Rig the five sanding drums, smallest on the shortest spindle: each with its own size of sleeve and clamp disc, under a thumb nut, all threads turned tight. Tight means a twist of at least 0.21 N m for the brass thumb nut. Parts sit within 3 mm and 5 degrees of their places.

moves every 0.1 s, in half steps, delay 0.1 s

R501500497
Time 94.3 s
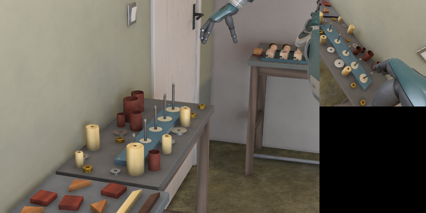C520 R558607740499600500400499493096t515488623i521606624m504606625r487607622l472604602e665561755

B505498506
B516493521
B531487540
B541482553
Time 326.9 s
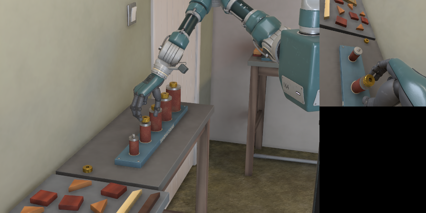C520 R492658683500600498415499447047t515518625i525584626m506575625r490540566l478539559e556561747

R532502525i498490500
R547502512i499487499m500501500
R550500491i500485499
R544500469i501488499
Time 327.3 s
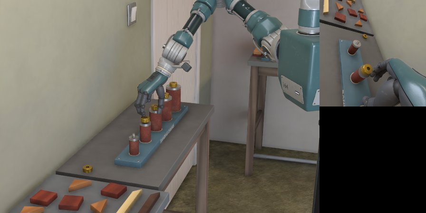C520 R498658686499600498415499448042t515518625i522574625m506575625r490540566l478539559e562564753

R529500459i501498500
R517502459i501504500
R507502454i501506501m501503501
R493502453m501506502
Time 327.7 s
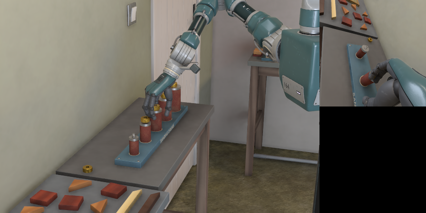C520 R502658678499600499415499448039t515518625i523574625m506570624r490540566l478539559e559566751

R473504463m501508502
R461504482m501509503
R464500510m501506501
R478498534m500502500
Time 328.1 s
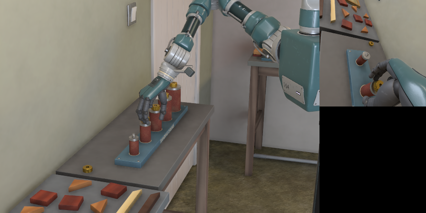C520 R495659674500600499415500447044t515518625i523576626m507579626r490540566l478539559e553564745

R485496544m500498499
R485500542m499495499e513484502
R493502539i499496499m499492499
R510500536i498492499
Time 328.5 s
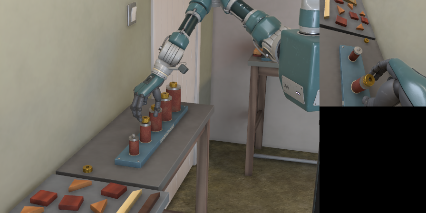C520 R492658682500600499415499447047t515518625i525584626m507577625r490540566l478539559e556561746

R532500525i498489499m500499500
R546500510i499487499
R548500487i501487499
R542500470i501492499
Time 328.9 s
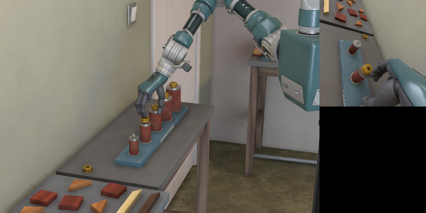C520 R498659686499600498415499448041t515518625i523573625m506575625r490540566l478539559e562564752

R528500462i501500500
R517502459i501504501
R507502454i501505501m501503501
R494504452m501507501
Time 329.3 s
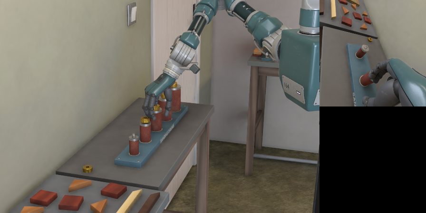C520 R502658678499600499415499448039t515518625i524574626m506570624r490540566l478539559e559566751

R475504462m501509502
R457502479m500510502
R452500501
R458498516m500501500
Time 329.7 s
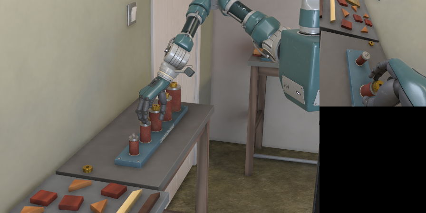C520 R494659673500600499415499447044t515518625i524576626m506579626r490540566l478539559e552563744

R477498516m500497500
R491498505
hold
hold
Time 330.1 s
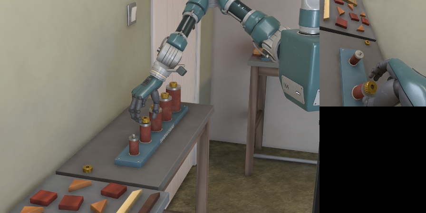C520 R491659675500600499415499447043t515518625i524576626m506576626r490540566l478539559e552562743

R516498507
R525498518
R514498527
R495500534m500497499
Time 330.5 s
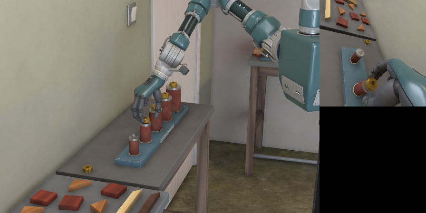C520 R493658678499600498415499447047t515518625i525580626m507581627r490540566l478539559e555563746

R497502537m500494498
R510502536i498492499
R530502526i498489499m500499500
R545502513i499486499m500501501
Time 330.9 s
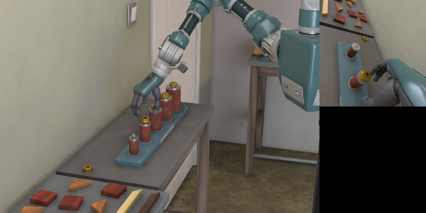C520 R494659686499600499415499448046t515518625i522582626m507575625r490540566l478539559e559562749

R550500491i500485499
R544500469
R529500459i501498500
R516502457i501504501
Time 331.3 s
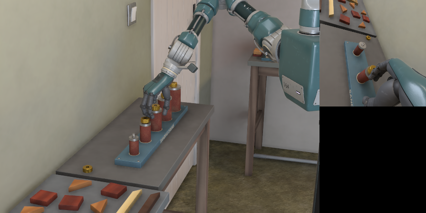C520 R501658682499600499415499448039t515518625i523570625m506573625r490540566l478539559e561566753

R507504454i501505500
R493504453m501506501
R474504464i500502500m501508502
R457502484m500509501
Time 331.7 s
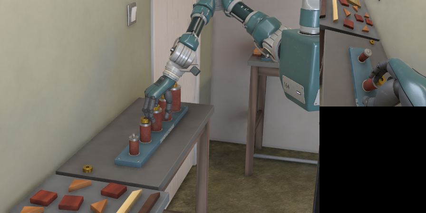C520 R500659674500600499415499447042t515518625i524575625m507575625r490540566l478539559e555565747

R456500520m500504500
R465498551
R482496555m500498500
R495498543m500496500e518486506
